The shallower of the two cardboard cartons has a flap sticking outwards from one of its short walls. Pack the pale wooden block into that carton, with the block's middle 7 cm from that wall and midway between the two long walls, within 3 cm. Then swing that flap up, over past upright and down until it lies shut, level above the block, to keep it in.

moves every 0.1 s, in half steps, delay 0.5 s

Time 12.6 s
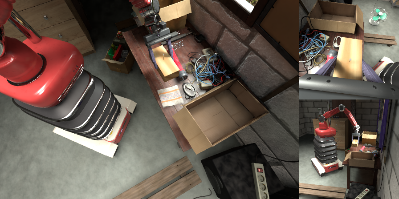C565 R508657372523583450409500458090

R561492411500498500500
R561494411
R561494411500498497500
R560494413
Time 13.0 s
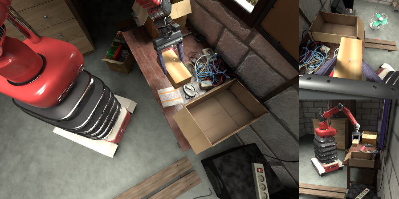C565 R520651355524583450410500457090

R561494411498496499500
R561494411
R560494413
R556492422500498497500
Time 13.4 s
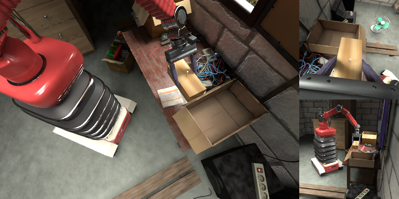C565 R534651336524583450410500456090

R548494433
R534492453
R520494472
R510492490
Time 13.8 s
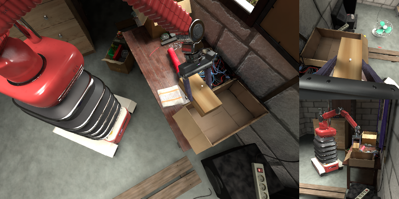C565 R547651317524583450411499454090

hold
hold
R499494502
R500494500
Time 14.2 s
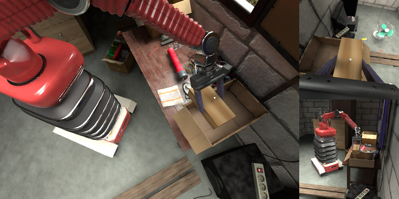C565 R554650306525583451411500454090

R501496496
R503500490
R507508480
R509514474
R510524473
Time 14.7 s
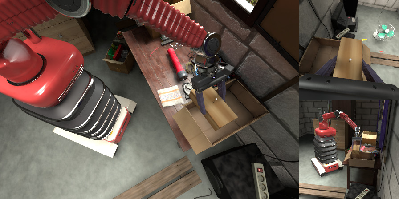C565 R555651306526583451411500454090

R510534473
R506550482
R504558491
R501566498
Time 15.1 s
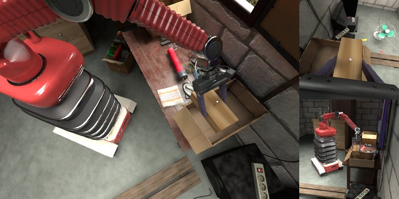C565 R556653302525583451411500454090

R500568500
R499566502
R499560502
R499552502
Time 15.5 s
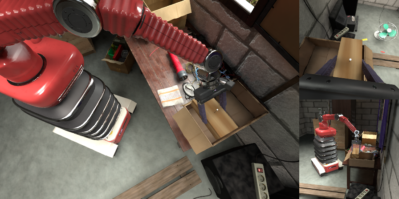C565 R558664298525583451411500454090

R499542502
R499526502
R500518500500498500511
R502506501
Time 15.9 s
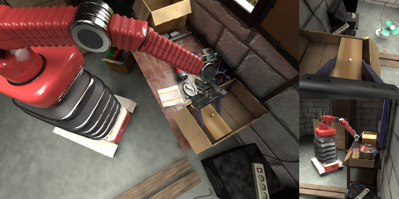C565 R558679298525583451411500454090

R500502500
hold
hold
hold
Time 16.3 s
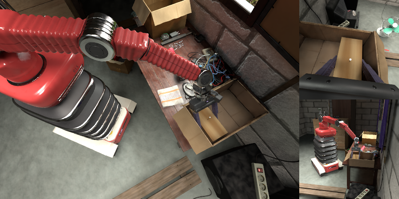C565 R558687298526583451412500453090

hold
hold
hold
R497486500
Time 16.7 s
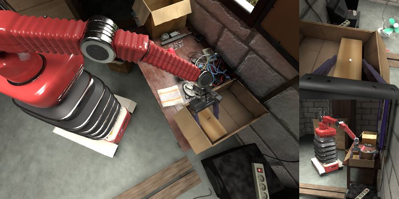C565 R558688298526583451412500453101

R497472500
R499448504498500499500
R497430508498500499460
R493412517495502496460
R482408524492502497460
R467418535488500496500
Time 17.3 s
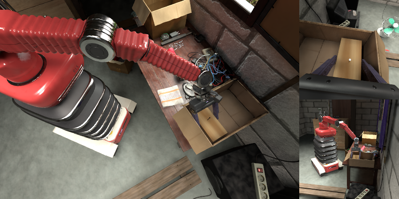C565 R558685298526583451412500453101

R448436539486500495460
R428460542485502494460
R415480540485502494460
R403496539483502493460
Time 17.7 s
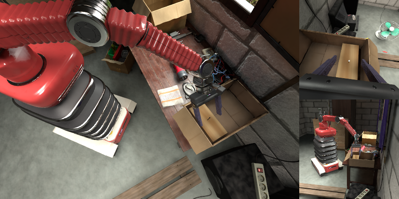C565 R556669301528581448412501453099

R399504538483502493460
R405512533485502494460
R418522525485502494460
R440542516486502495464
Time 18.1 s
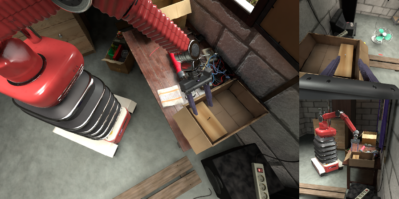C565 R543660309532573440412500453063

R460558508488500496500
R478564499491500496500
R492562497492500497500
R498548496494502498500
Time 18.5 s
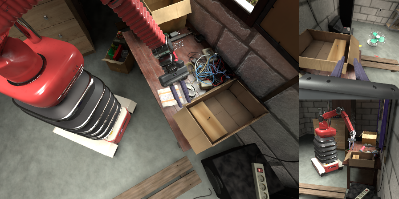C565 R523662316536564432412501453027

R498530496
R498512499
hold
hold
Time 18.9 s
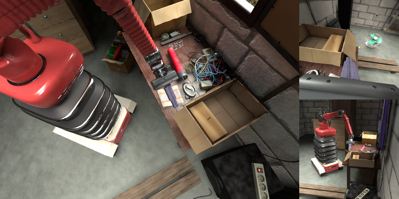C565 R518675317538557428412500453000

hold
R504500495
R507504490
R510510483
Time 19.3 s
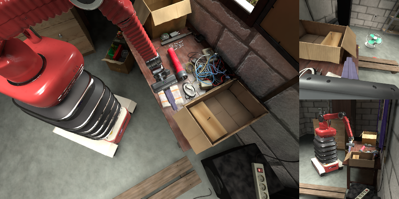C565 R518680317538556427411500454000

R514514478
R514512473
R511504471
R500486473
R491466479
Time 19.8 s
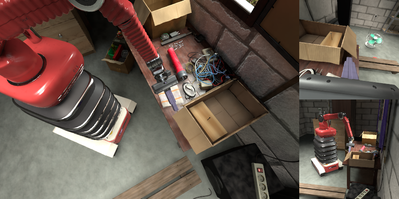C565 R519681315538556427411500454000

R484448484
R485436489
R492430497
R503430502500500500500
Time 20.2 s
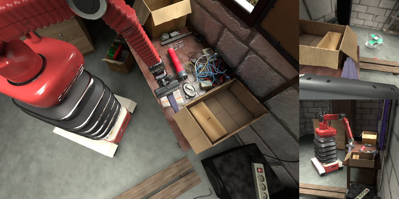C565 R521682309538556427411500454000

R517434510502500501500
R530440517505500504500
R542450523509500504500
R550460526511500505500
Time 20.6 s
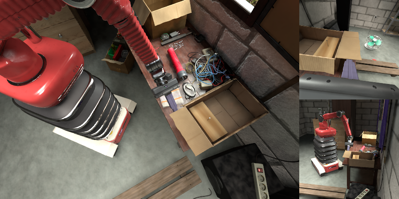C565 R519670307538556427411500454000

R556474525514500508500
R561488524520500510500
R560506519523500509500
R557518516523498509500
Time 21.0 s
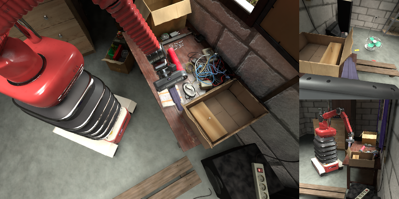C565 R524658310537560429412500453000

R546530511520498510500
R537534507519498508500
R522532504514500505500
R513524502509500504500
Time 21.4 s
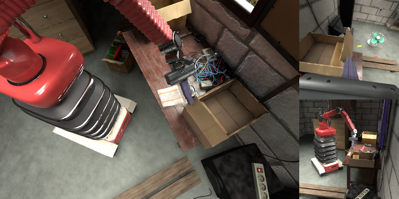C565 R537656315532571437411500454000

R507516500
R501508498
R500500500
hold
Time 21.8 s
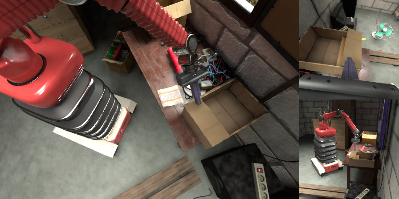C565 R544663316527580447411500454000

hold
hold
R495490496
R490482493500498500500
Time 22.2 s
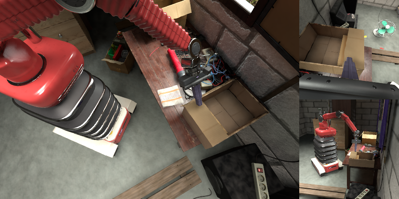C565 R545666316526582449411500454000

R483476483501492498500
R475476470500486500500
R465480453498480499500
R458486442497474498500
R456494441497470498500
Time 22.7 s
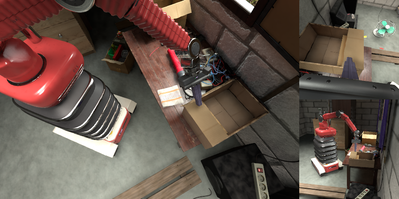C565 R545664316527582449412500453000

R459500444498470499500
R467510449498472499500
R478522455498474499500
R486534461498478499500
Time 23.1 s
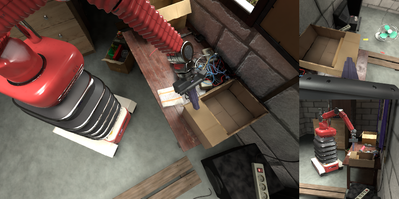C565 R538660307535581453419500441000

R496552465498480499500
R506564475498480499500
R517564483498482499500
R526552491498486499500
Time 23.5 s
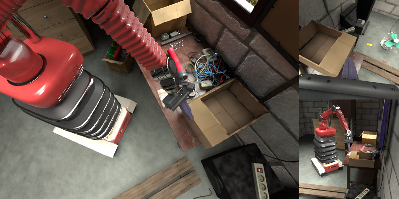C565 R531663296545580460434500425000

R535534503498490499500
R541518515
R545504523501498498500
R547500527
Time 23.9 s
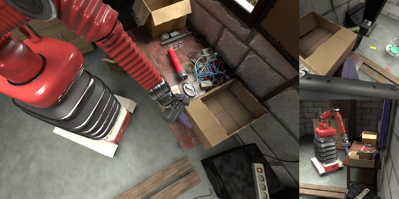C565 R532676290551579466445500417000

R546496525
R537496524
R526496516
R517496507
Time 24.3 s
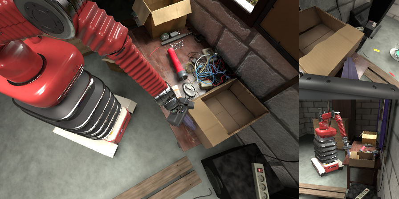C565 R540681292552579468449500414000

hold
R503496502
hold
hold
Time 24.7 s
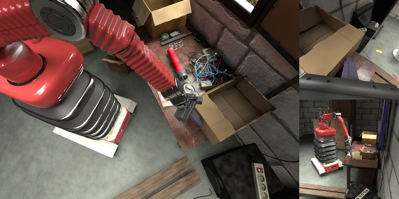C565 R548682297552579468448500414000

R492488497
R483476493500500500540
R472458485500500500540
R465438480500500500540
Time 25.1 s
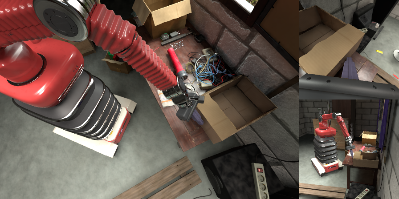C565 R549682297552579468448500414000

R459418478500500500540
R458404480500500500540
R460396481500500500540
R464394482500500500540
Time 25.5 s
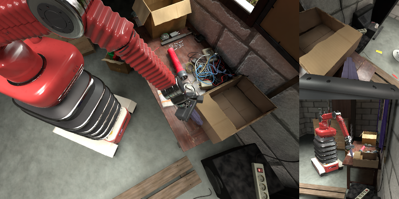C565 R546677295553579468449500414000

R467402484499500502540
R471418486499500502540
R480442490502500501540
R487462493502500501540
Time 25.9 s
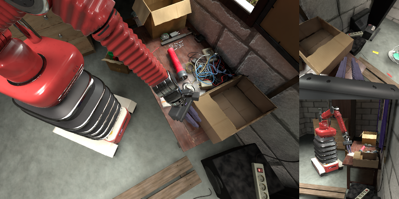C565 R537658291553579469449500414027

R492482497500500500540
R497492500500500500540
R500498500500500500540
R500498500500500500538
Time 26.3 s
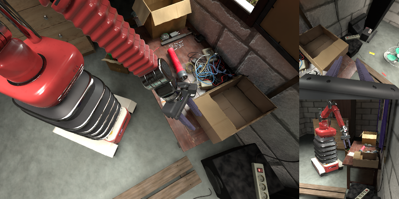C565 R532641288553579469449500414063

hold
hold
hold
hold
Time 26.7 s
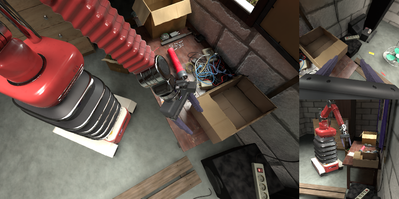C565 R531639288553579469449500414099

hold
hold
hold
hold
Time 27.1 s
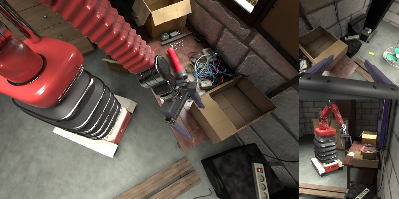C565 R531639288553579469449500414128

hold
hold
hold
hold
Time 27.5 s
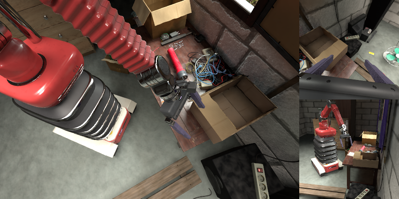C565 R531639288553579469449500414128

hold
hold
hold
hold
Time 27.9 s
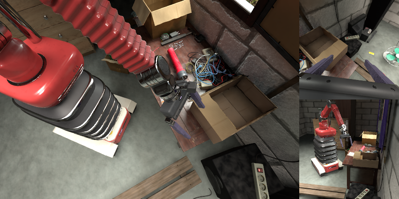C565 R531639288553579469449500414128

done
